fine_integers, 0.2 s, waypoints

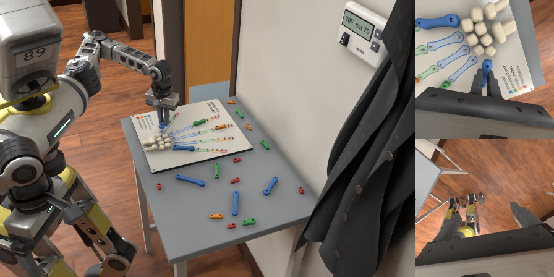R 264 -305 295, 0 0 -100, 0 -100 0, 110. L 221 417 55, 0 -1 -100, -99 11 0, 11. Base. Camera 644 -665 910, -18 76 -63, 97 24 1
26432,-30468,29487,-31409,16,-10,11000,22076,41691,5498,20922,-23358,129,1112,0,0,0

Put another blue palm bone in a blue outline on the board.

26434,-30480,29479,-31411,17,-7,11000,21806,42542,4635,20639,-23704,55,12,-8,1,0
